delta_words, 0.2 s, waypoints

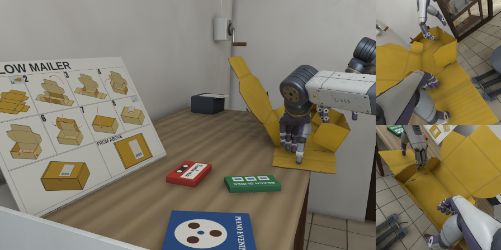R 489 229 1033, 17 99 -2, -98 17 9, 70, tips 15 4 125, 21 90 125, 4 90 125, -12 90 121, -27 91 109. L 295 282 836, -1 100 1, -28 1 -96, 69, tips 15 -4 124, 21 -89 126, 4 -89 125, -12 -90 121, -27 -88 110. Base. Camera 1079, 0 24 97, 100 0 0

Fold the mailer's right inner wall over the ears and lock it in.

R left 21 down 25 away 8 tipaway 0 open 1t500500500i500500500m500500500r500500500l500501500 L left 1 down 12 near 2 tipnear 1 open 7t497504500i499497500m498496501r500500500l499496498
